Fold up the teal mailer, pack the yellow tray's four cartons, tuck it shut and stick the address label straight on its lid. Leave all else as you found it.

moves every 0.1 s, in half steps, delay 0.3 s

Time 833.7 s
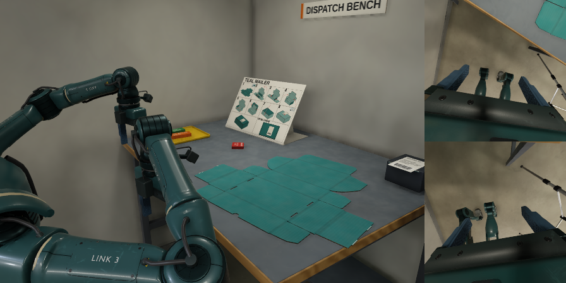C519 R469599403500600501572501430110e492577339 L436583486500600500571500430110e364549500

hold
R500498500 L500498500
R500490500e500490500 L500490500e500490500
R500478500e500478500 L500480500e500478500
R500468500e500468500 L500468500e500468500
R500462500e500462500 L500460500e500462500
R500452500e501456502 L500452500e502456499
R500444500e501450504 L500444500e501450498
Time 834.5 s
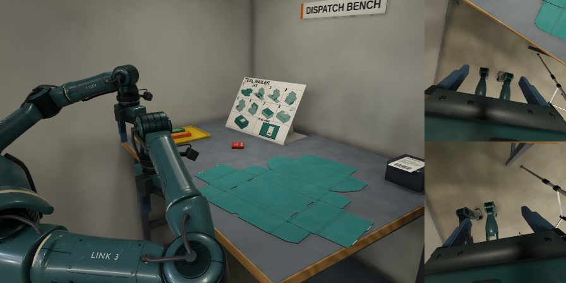C519 R469596403500600501572501430110e492573340 L436580486500600500571500430110e364545500

R500450500e501452502 L500450500e501452498
R500456500e500456500 L500456500e500456500
R500460500e500458500 L500460500e500458500
R500460500e500460500 L500460500e500460500
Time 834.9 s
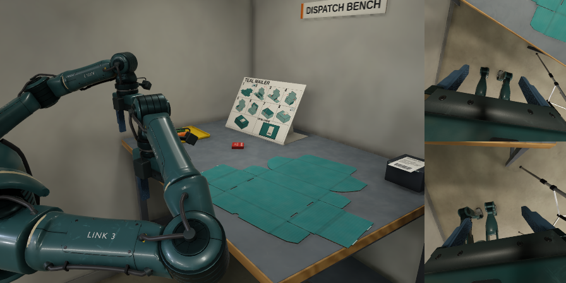C519 R469585403500600501572501430110e492564340 L436570486500600500571500430110e365535499

R500462500e500462500 L500462500e500460500
R500458500e500460500 L500458500e500460500
R500458500e500458500 L500458500e500458500
R500460500e500458500 L500460500e500460500
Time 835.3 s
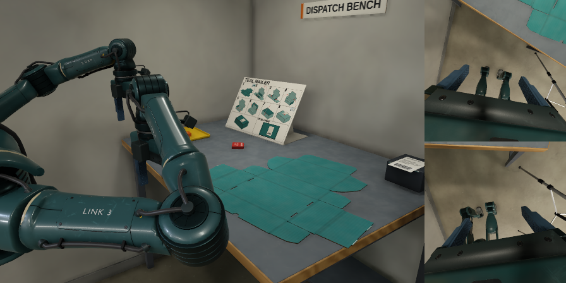C519 R469578403500600501572500430110e492557340 L436562486500600500571500430110e364529499

R500462500e500460500 L500462500e500460500
R500462500e500462500 L500462500e500462500
R500462500e500462500 L500462500e500462500
R500462500e500462500 L500462500e500462500
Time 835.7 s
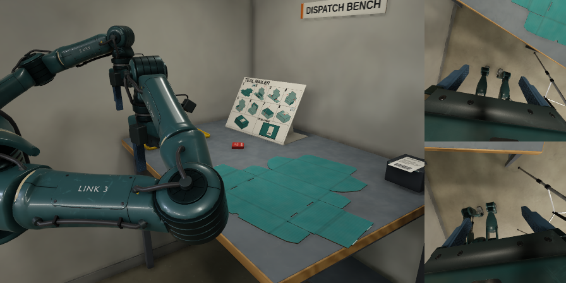C519 R469569403500600501572500430110e493549340 L436554486500600500571500430110e364520499

R500460500e500460500 L500460500e500460500
R500462500e500460500 L500460500e500460500
R500462500e500460500 L500460500e500460500
R500462500e500462500 L500462500e500462500
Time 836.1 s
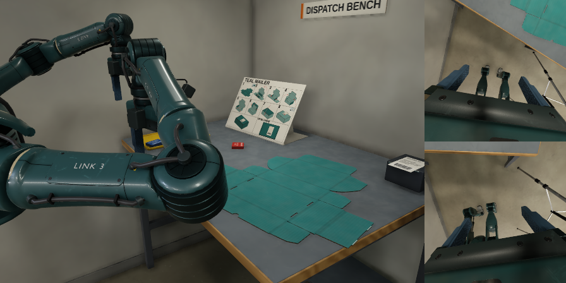C519 R469560403500600501572500430110e493539340 L436545486500600500571500430110e364510499

R500462500e500462500 L500462500e500462500
R500462500e500462500 L500462500e500462500
R500462500e500462500 L500462500e500462500
R500460500e500462500 L500462500e500462500
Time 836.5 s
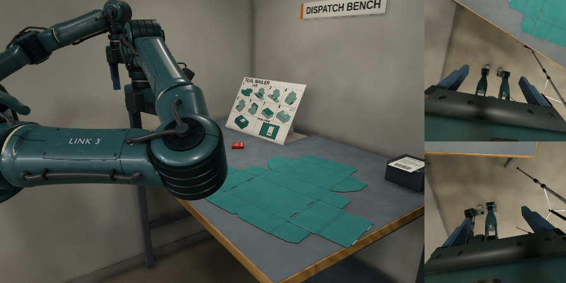C519 R469552403500600501572500430110e493531340 L436536486500600500571500430110e364502499

R500464500e500462500 L500464500e501462502
R500470500e499462496 L500470500e499464504
R500480500e499472496 L500482500e499476504
L500492500e498486501
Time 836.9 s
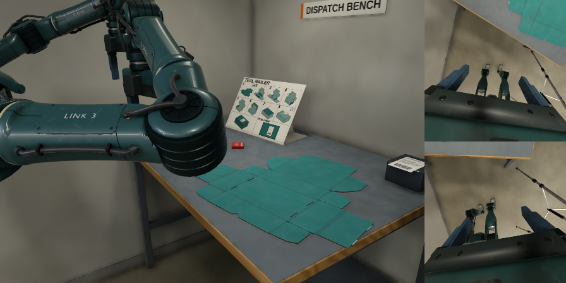C519 R469545403500600501572501430110e493525340 L436529486500600500571500430110e364496499

Le500500500
hold
hold
hold
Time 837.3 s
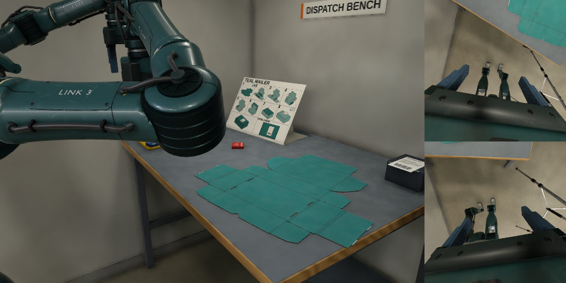C519 R469541403500600501572500430110e492519339 L436525486500600500571500430110e364491500

B502501499
B508502497
B517505493
B527509489
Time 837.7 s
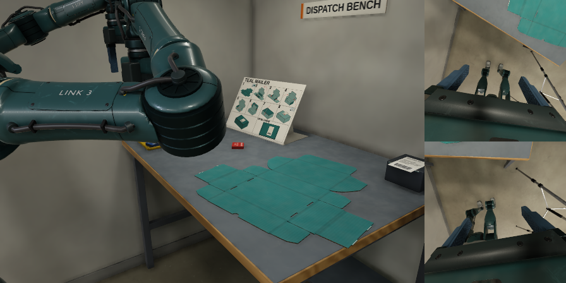C519 R469541403500600501572501430110e492519340 L436525486500600500571500430110e365491500

B537512485
L501502504 B546514481
B553516478
B558517476
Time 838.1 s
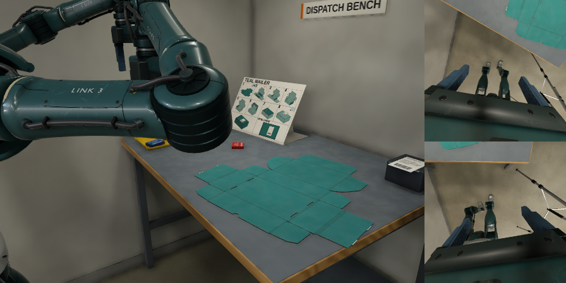C519 R473541408500600501570501429110e494519343 L442525491500600500570500428110e369491505

B563519474
B566520473
B569520471
B569520472
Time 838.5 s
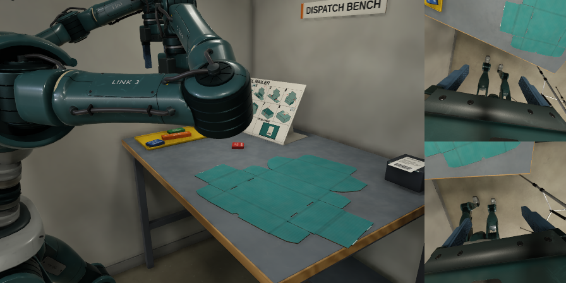C519 R485541422500600501565501424110e502519355 L460525507500600500565500424110e387491525

B568520472
B565520473
B560518475
B556516477
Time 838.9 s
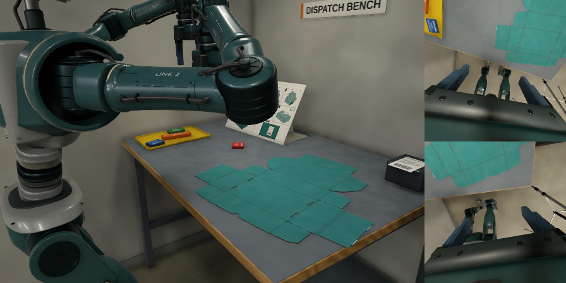C519 R502541438500600501559501419110e513519369 L484525525500600500559500419110e413491548

B549514480
B540512483
B532510486
B522507490
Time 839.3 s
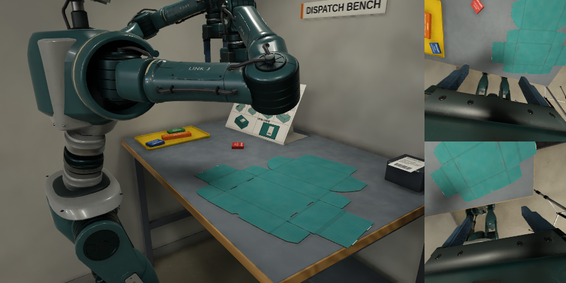C519 R518541451500600501553500415110e525519382 L506525539500600500553500415110e437491568

B512504495
hold
hold
hold
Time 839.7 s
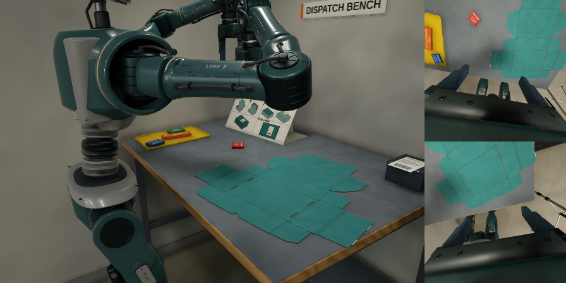C519 R527541457500600501550500413110e531519389 L518525545500600500549500413110e452491578

hold
hold
L500500500
L501500496498498499500
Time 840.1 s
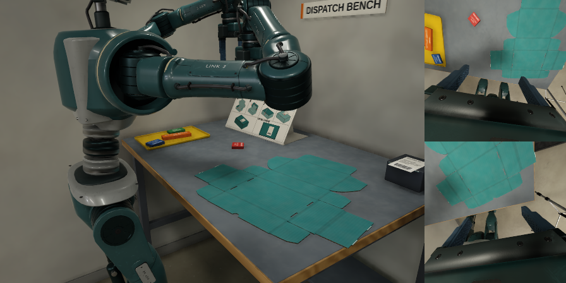C519 R526541457500600501550501413110e532519389 L517525545500600500549500413110e453491578

L503502487493496498500
L504504478487494497500
L504504470482490497500e495502505
L506504461476486494500e492502508
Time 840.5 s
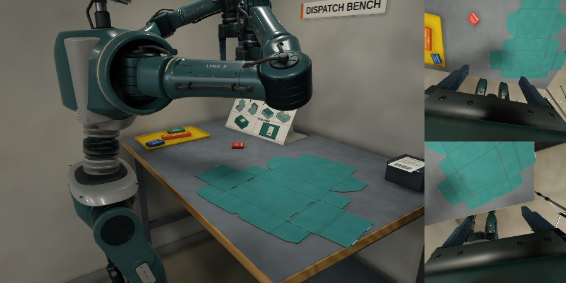C519 R526541457500600501550501413110e532519389 L518525545501600499550498414110e453491578

L507502450469482494500e490504509
L508498442462478496500e491510511
L508492433456472500500e491510511
L507484429451468502500e491510513
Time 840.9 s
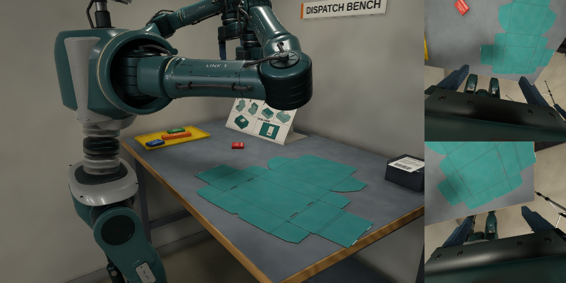C519 R526541457500600501550501413110e532519389 L519526536505598481558482421110e451492580

L506474426445464505500e486514516
L507462421439460511500e486516516
L509450423430456518500e486516516
L511436428426452525500e481520520
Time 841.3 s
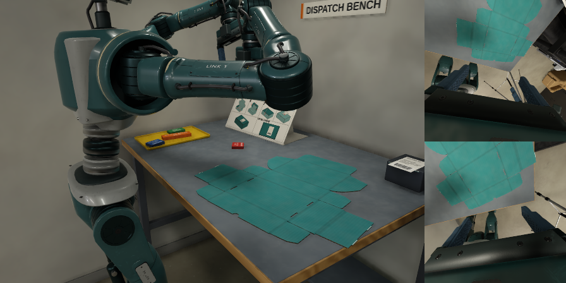C519 R526541457500600501550501413110e532519389 L521523522511587451574460446110e449494583

L512424440422450532500e481520520
L518414453416448540500e479522521
L523408471412448550500e478518519
L530408489408450557500e476522519
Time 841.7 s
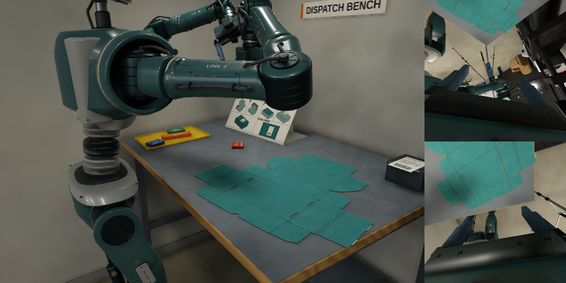C519 R526541457500600501550501413110e532519389 L522513508520561423590457489110e447497585

L537410512404450565500e476522519
L544420537402452571500e474524520
L550436559399454576500e476522517
L553458577398456579500
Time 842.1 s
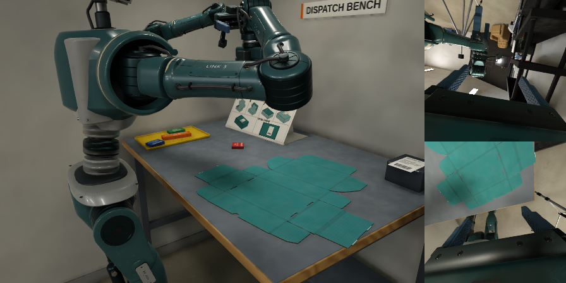C519 R526541457500600501550501413110e532519389 L529492504541511409590512542110e441502590

L552484589396458581500
L549512600395458584500
L542544605395458584500
L529572604397458583500
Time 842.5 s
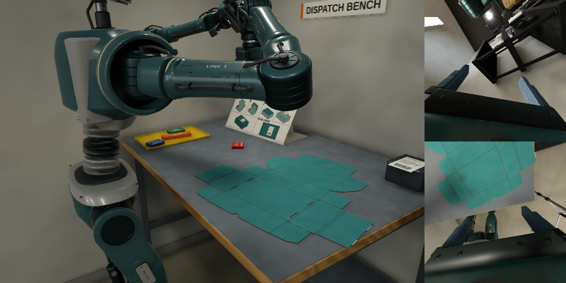C519 R526541457500600501550501413110e532519389 L539482519571483431548583528110e436506594

L516596599399456585500
L498616588405454583500
L478630575410452579500e472514510
L458640564414450578500e473510508
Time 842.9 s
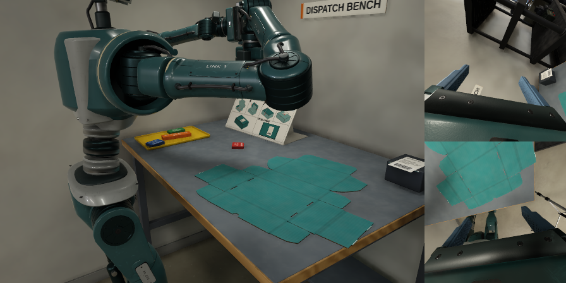C519 R526541457500600501550501413110e532519389 L546496540594497467490592463110e430510597

L439640550424450576500
L421638535432450575500
L407628522440450573500
L396616513449450570500
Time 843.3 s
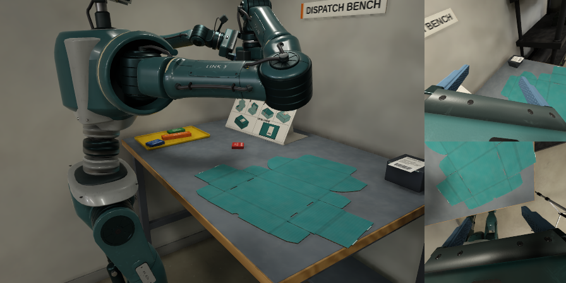C519 R526541457500600501550501413110e532519389 L540520553594533489473547416110e425513598

L389602504456452566500
L385588499464456564500
L388570494473460560500
L394556493480466555500
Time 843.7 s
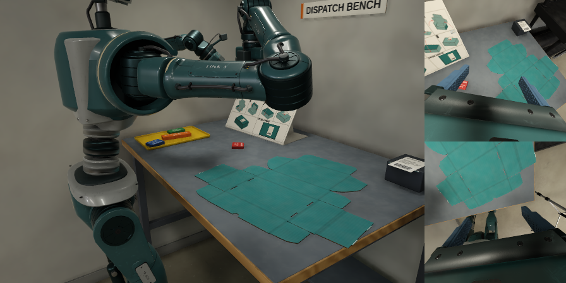C519 R526541457500600501550501413110e532519389 L519546557568573496496498400110e419515599

L400544493485470550500
L411532494487474543500e490512501
L421524493492478538500
L434516494494482531500
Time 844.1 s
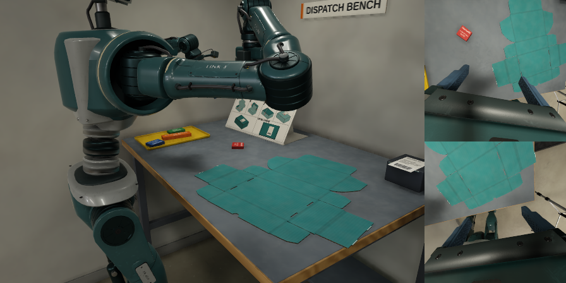C519 R526541457500600501550501413110e532519389 L494561556531595495531485406110e414516600

L449510496496486524500
L464506498497490518500
L479504498499496511500
L490502501500498506500
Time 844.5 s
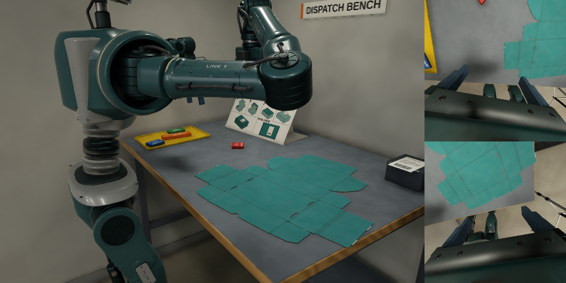C519 R526541457500600501550501413110e532519389 L480565555509599493547489412110e412518601

hold
hold
hold
hold
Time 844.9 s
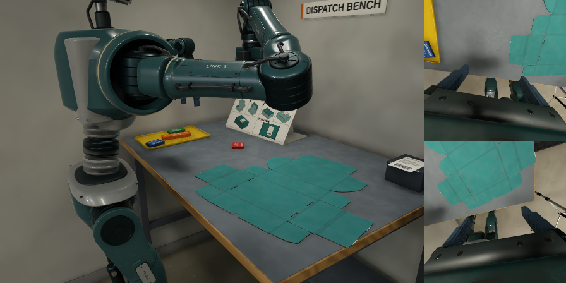C519 R526541457500600501550501413110e532519389 L476565555504600492550491414110e411518601

R497502503502500501500
R494504508503502503500
R491504513505504505500
R486506518508506508500e499496496
R483508521511508509500e497494488
R480508524513510511500e497494490 L499500498
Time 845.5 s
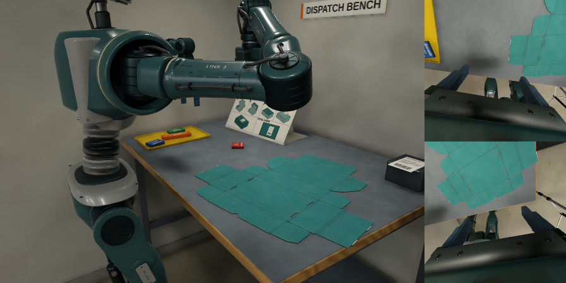C519 R526541458499600502549503413110e532520389 L477565555504600492549491413110e412518601

R475508530516512514500e497498490
R471508535518516518500e497500488
R467508538521518521500e494498487
R464504541521520523500e494496487
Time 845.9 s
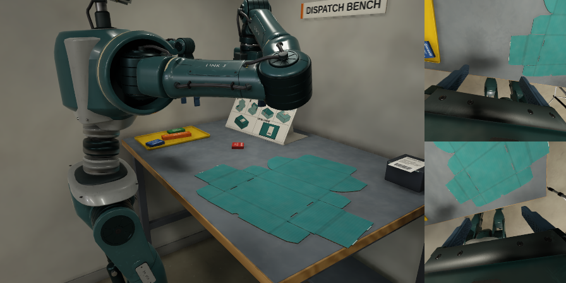C519 R523542462493599509544511411110e531519388 L477565555504600492549491413110e412518601

R463500544522522527500e494496485
R462496548523524531500
R460492551524528535500
R461488553525532539500
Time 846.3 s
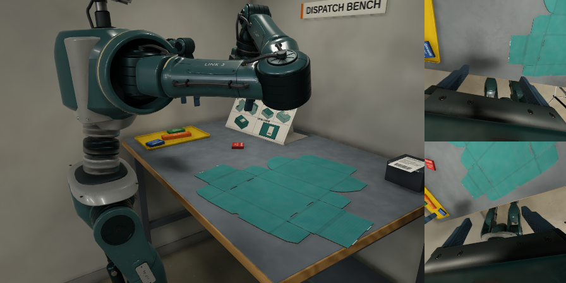C519 R515544471480594526528531409110e530518385 L477565554504600492549491413110e412517601

R465480552524534541500
R471474552525538545500
R478468554524540549500
R486462554525544553500
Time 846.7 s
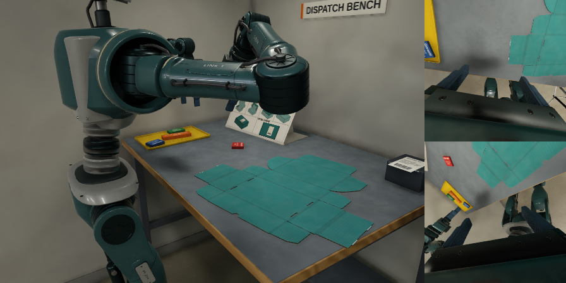C519 R508542480466583545503548412110e529520384 L477565554504600492549491413110e412517601

R496454551525546557500e484470471
R509450547524548562500
R525444543523552566500
R536444538521554575500
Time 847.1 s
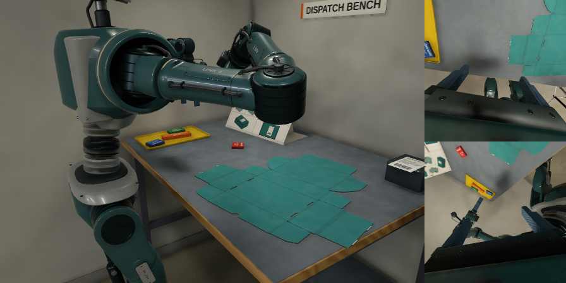C519 R503535493457556571455555430110e526521380 L477565554504600492549491413110e412517601

R553440533521556583500
R568438528522556593500
R585442522522556606500
R602450515522558621500e497466497 Le501500502
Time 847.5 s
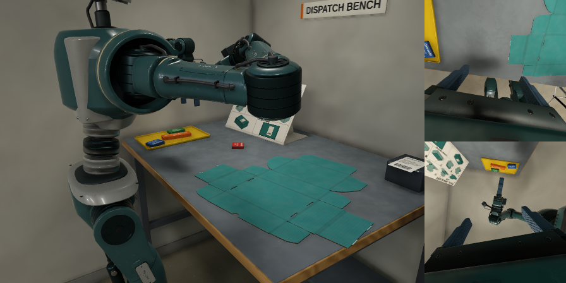C519 R508523501468523592412528463110e523521376 L477565554504600492549491413110e412518601

R612466506522556629500e502476501
R627486500520560644500e507486509
R619510493521554640500e510496514 Le500506500
R597530489521546627500
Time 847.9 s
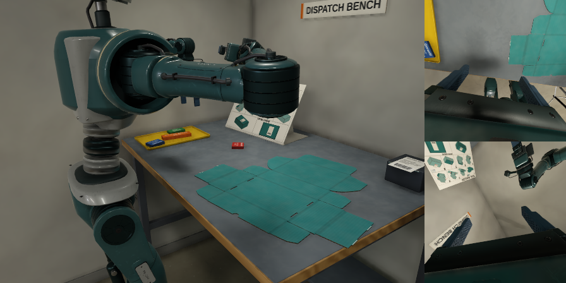C519 R524512505497496600408462496110e523517375 L477565554504600492549491413110e412517601

R585546484520546623500
R569560480519546617500
R551576475515548612500
R536584471512550607500
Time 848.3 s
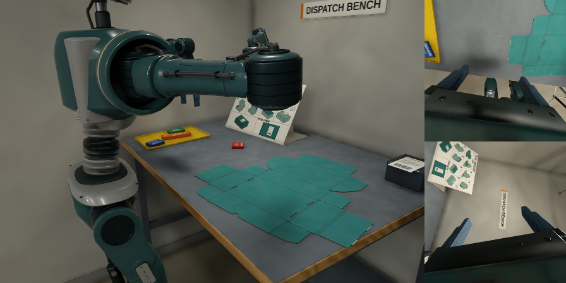C519 R546514504535499593474404509110e524517377 L477565554504600492549491413110e412518601

R518590468508550602500e511496518 Le501500502
R502592464504552595500e509494516
R487590462500552589500 L500500500
R472584460496550582500
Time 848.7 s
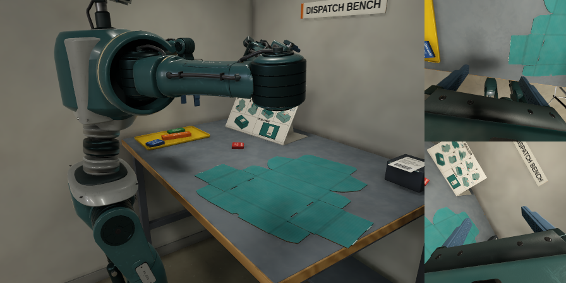C519 R558531498556532576561421489110e527518381 L477565554504600492549491413110e412518601

R461576459493548577500
R453568457487546570500
R448556456485544565500
R444546458483542557500
